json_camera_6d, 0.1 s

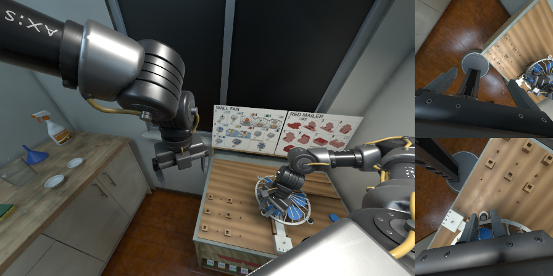R 255 323 615, -25 84 48, -56 -53 64, 28. L -67 106 400, 0 78 63, 93 -23 29, 110. Base. Head -22 39. Camera 1636, 0 -78 -63
{"right": {"position": [0.255, 0.323, 0.615], "rotation": [-0.790, 0.109, -0.603, -0.561, -0.526, 0.640], "gripper": 0.028}, "left": {"position": [-0.067, 0.106, 0.400], "rotation": [-0.372, -0.584, 0.722, 0.928, -0.234, 0.289], "gripper": 0.110}, "base": [0.000, 0.000, 0.000], "head": [-0.381, 0.680]}

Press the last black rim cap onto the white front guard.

{"right": {"position": [0.257, 0.314, 0.606], "rotation": [-0.790, 0.109, -0.604, -0.561, -0.527, 0.639], "gripper": 0.028}, "left": {"position": [-0.066, 0.106, 0.401], "rotation": [-0.371, -0.584, 0.722, 0.929, -0.233, 0.288], "gripper": 0.110}, "base": [0.000, 0.000, 0.000], "head": [-0.381, 0.680]}
